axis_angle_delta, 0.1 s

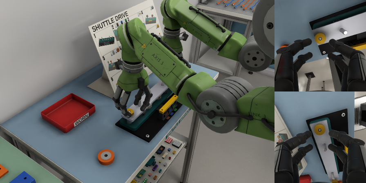R 475 -168 979, 0 0 -100, -97 23 0, 37, tips 18 -26 146, 18 27 146, -18 27 146, -18 -26 146. L 455 100 979, 0 0 -100, -34 -94 0, 37, tips 18 27 147, 18 -27 147, -18 -26 147, -18 27 147. Base. Camera 75 637 1530, 45 -67 -59, -82 -57 2

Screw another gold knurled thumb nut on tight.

right position: -0.8 0.0 -0.3; rotation: 0.00 0.00 1.00 24.7; gripper: 3.7; index: 0.0 0.1 0.0; middle: 0.0 0.0 0.0; ring: 0.0 0.1 0.0
left position: -0.1 -0.8 -0.3; rotation: -0.01 0.00 1.00 25.3; thumb: 0.0 0.1 0.0; index: 0.0 -0.1 0.0; middle: 0.0 0.0 0.0; ring: 0.0 0.0 0.0
base: 0.0 0.0 0.0
